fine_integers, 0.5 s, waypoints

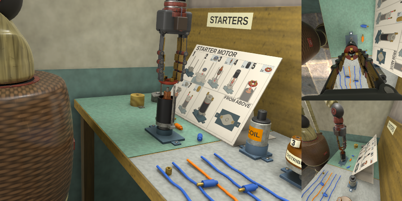R 486 -29 201, -1 -1 -100, 100 0 -1, 45. Camera 61 -741 347, 44 86 -27, 90 -44 6
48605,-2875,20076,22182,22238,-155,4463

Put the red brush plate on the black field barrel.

48575,-2935,16607,22177,22242,-151,3518
